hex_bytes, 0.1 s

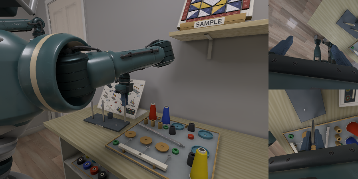R -59 253 745, 0 100 0, 60 0 80, 12. L -581 -14 850, 0 100 0, 98 0 -20, 110. Base. Camera 1217, 0 22 98, 100 1 0

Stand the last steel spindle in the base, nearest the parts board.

88B7A982D7FC80A793FFF800800800800800800000800800800
